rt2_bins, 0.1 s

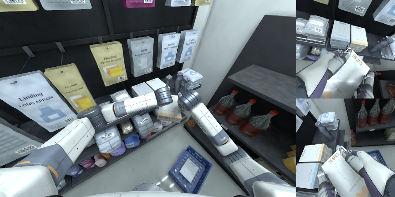R 568 -152 1018, 51 56 -65, 32 -83 -46, 30, tips 69 87 87, 32 127 112, 6 138 116, -21 130 112, -46 110 96. L 571 -140 1016, 28 -71 -65, -60 -65 46, 30, tips 68 -88 86, 32 -128 110, 6 -138 116, -21 -130 112, -45 -110 96. Base. Head 0 45. Camera 132 0 1483, 71 0 -71, 0 -100 0

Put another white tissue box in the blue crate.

0 128 128 128 128 128 128 180 128 128 128 128 128 128 128 128 128 128 128 128 128 128 128 128 128 128 128 128 128 179 128 128 128 128 128 128 128 128 128 128 128 128 128 128 128 128 128 127 128 128
